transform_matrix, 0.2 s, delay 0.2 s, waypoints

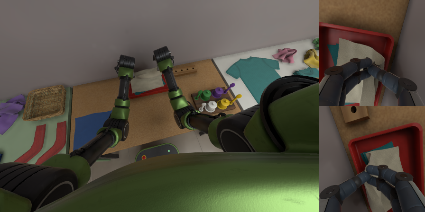R 674 -168 137, 15 -2 -99, -98 16 -15, 0, tips 0 -11 141, 12 -1 141, -12 -4 144. L 686 41 117, 15 1 -99, 99 7 15, 0, tips 0 2 140, 12 -8 143, -12 -7 144. Base. Camera 93 -16 795, 40 -10 -91, -25 -97 0
right matrix: -0.158 -0.976 0.153 0.674 -0.987 0.156 -0.022 -0.168 -0.002 -0.155 -0.988 0.137; gripper: 0.000; thumb: 0.000 -0.011 0.141; index: 0.012 -0.001 0.141; middle: -0.012 -0.004 0.144
left matrix: -0.067 0.987 0.149 0.686 0.998 0.066 0.014 0.041 0.004 0.149 -0.989 0.117; gripper: 0.000; thumb: 0.000 0.002 0.140; index: 0.012 -0.008 0.143; middle: -0.012 -0.007 0.144
base: 0.000 0.000 0.000

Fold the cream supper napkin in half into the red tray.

right matrix: -0.158 -0.967 0.202 0.705 -0.987 0.154 -0.034 -0.166 0.002 -0.205 -0.979 0.152; gripper: 0.001; thumb: 0.000 0.008 0.131; index: 0.012 -0.009 0.136; middle: -0.012 -0.022 0.133
left matrix: -0.068 0.977 0.202 0.709 0.998 0.065 0.018 0.042 0.004 0.203 -0.979 0.127; thumb: 0.000 -0.017 0.128; index: 0.012 0.005 0.136; middle: -0.012 0.012 0.135
